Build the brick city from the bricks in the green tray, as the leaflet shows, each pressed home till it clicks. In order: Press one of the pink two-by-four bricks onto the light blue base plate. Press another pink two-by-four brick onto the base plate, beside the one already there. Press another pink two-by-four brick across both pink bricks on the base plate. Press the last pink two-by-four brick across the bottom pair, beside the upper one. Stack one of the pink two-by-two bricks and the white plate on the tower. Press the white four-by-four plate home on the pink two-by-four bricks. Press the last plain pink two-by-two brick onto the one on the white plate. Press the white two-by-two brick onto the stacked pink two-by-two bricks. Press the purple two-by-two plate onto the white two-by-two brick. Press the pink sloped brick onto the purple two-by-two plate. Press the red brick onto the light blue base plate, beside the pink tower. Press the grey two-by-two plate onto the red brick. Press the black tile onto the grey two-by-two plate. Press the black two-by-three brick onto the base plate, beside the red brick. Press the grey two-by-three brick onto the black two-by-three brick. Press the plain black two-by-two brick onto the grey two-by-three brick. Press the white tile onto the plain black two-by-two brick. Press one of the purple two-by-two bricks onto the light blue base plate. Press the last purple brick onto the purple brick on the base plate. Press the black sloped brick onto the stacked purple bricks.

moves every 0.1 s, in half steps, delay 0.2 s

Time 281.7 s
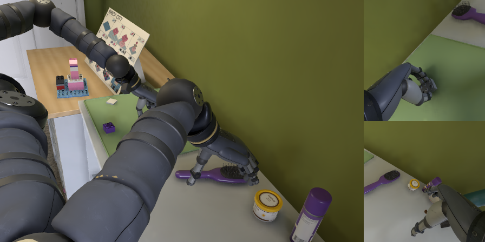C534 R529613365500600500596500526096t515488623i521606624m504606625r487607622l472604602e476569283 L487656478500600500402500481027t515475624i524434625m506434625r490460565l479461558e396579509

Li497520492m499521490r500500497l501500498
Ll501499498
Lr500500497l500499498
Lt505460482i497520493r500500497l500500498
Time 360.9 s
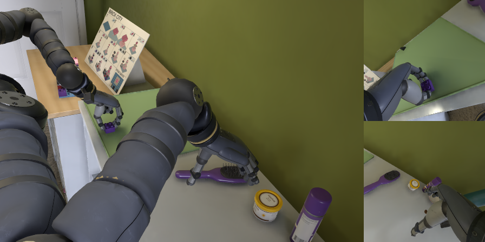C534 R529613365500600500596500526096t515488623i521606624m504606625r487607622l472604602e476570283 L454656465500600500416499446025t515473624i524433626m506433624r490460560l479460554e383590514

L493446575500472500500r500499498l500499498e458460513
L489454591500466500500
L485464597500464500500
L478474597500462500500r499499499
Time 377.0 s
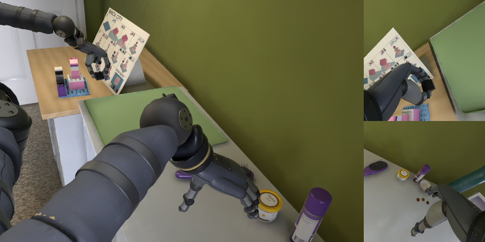C534 R526613347500600500599500514096t515488623i521606624m504606625r487607622l472604602e462570271 L430642531501600501418501443025t515473624i524433625m507433625r490457556l478458551e329582513

L394518526501520502500e429500441
Re499504498 L399526526501520502500e440506447
L413534525500518500500
L430542524500516500500
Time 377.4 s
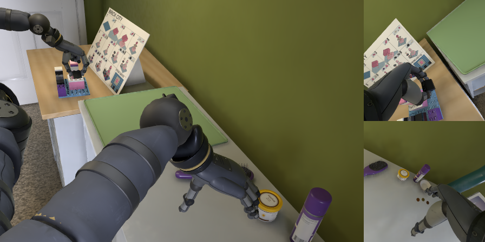C534 R526613346500600500599500514096t515488623i521606624m504606625r487607622l472604602e462570271 L407645536500600500410500456025t515473624i524433625m507433625r490457556l478458551e311582500

L452548515
L477542508501504502500
L492526503
hold
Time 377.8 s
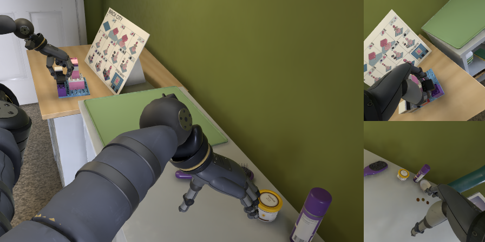C534 R526613346500600500599500514096t515488623i521606624m504606625r487607622l472604602e463570271 L392653541501600500406501466025t515473624i524433625m507433625r490457556l478458551e304582494

hold
hold
hold
L504506499497496499500
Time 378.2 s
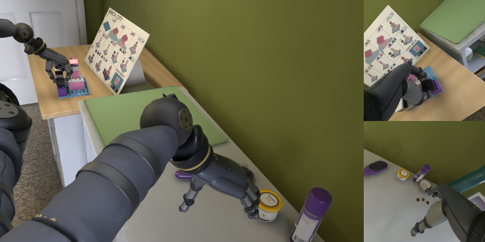C534 R526613346500600500599500514096t515488623i521606624m504606625r487607622l472604602e463570271 L391657541500600501406500466025t515473624i524433625m507433625r490457556l478458551e305582494

L504510499497492499500
L502510499500492500500t506461482
L500508500
L497504499500498500500
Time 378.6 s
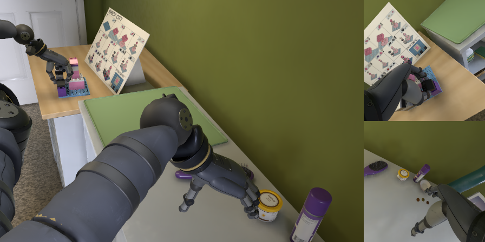C534 R526613347500600500599500514096t515488623i521606624m504606625r487607622l472604602e463570271 L391658541500600500407500463025t515473624i524433625m507433625r490457556l478458551e305582495

L497502499500496500500
L501502497500498500500
L504502499500504500500
L503502501500506500500
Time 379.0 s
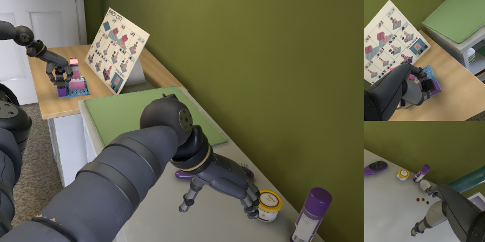C534 R526613346500600500599500514096t515488623i521606624m504606625r487607622l472604602e463570271 L391659541500600500408500461025t515473624i525433625m507433625r490457556l478458551e305582494

L501502504500506500500
L500502504500502500500
L497502503500496500500
hold
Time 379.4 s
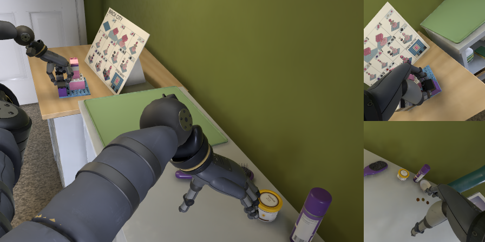C534 R526613346500600500599500514096t515488623i521606624m504606625r487607622l472604602e463570271 L391659541500600500407500464025t516473624i525433625m507433625r490457556l478458551e306582495

L497504499500496500500
L499504498500498500500
L499508498500500500500
L500512500500502500500
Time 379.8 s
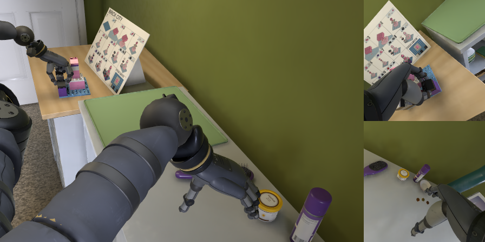C534 R526613346500600500599500514096t515488623i521606624m504606625r487607622l472604602e462570271 L391659541501600500408501462025t515473624i525433625m507433625r490457556l478458551e305582495

L499518498
L499522498
L500522500
hold
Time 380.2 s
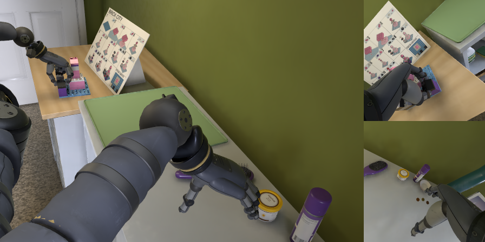C534 R526613346500600501599500514096t515488623i521606624m504606625r487607622l472604602e463570271 L391660541501600501407501462025t515474624i524434625m507433625r490457556l478458551e306582495

hold
L498514501
L497510499
L497508499
hold
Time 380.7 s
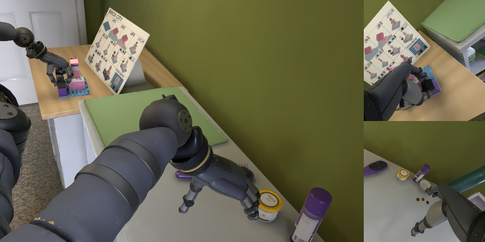C534 R526613346500600501599500514096t515488623i521606624m504606625r487607622l472604602e463570271 L391660541501600501407501462025t515474624i524434625m507433625r490457556l478458551e306582495

hold
L500504500
L500500500t503469488i497516495m499515494
Lt501489498i499506499m499505499
Lt500501500i500499500m500499500
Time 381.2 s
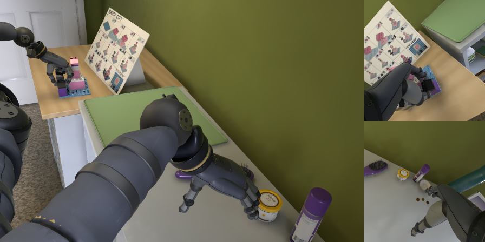C534 R526613346500600500599500514096t515488623i521606624m504606625r487607622l472604602e462570271 L391660541501600500407501462025t515474624i524434625m507433625r490457556l478458551e306582495

Lt500502500i500498500m500498500
Lt500503500i500497500m500497500
Lt500503500i500496500m500496500
Lt500505500i500495500m500494500r500502504l500502504
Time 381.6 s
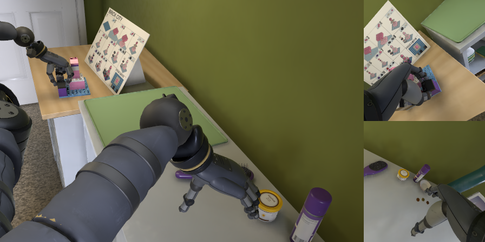C534 R526613346500600500599500514096t515488623i521606624m504606625r487607622l472604602e463570271 L391660541501600500407501462030t515476624i524431626m507431625r490457556l478458551e306582495

Lt500503500i500497500m500497500l500501503
Lr500502507l501502506
Lr500500504
L500496500i499500500r500500504l500500503
